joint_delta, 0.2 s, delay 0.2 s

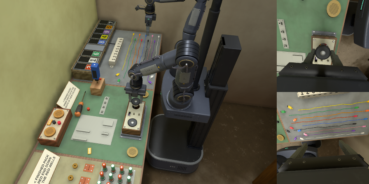R joints 21 -8 17 106 -18 81 -1, 323 -307 1092, 0 0 -100, 0 -100 0, 110. L joints 10 5 11 129 -28 50 -70, 317 242 938, 0 0 -100, -100 -1 0, 52. Torso joints 496. Base. Camera 177 1069 1890, 10 -68 -72, -99 -17 2

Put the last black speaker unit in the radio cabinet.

L503503496506494490500490 B500500500
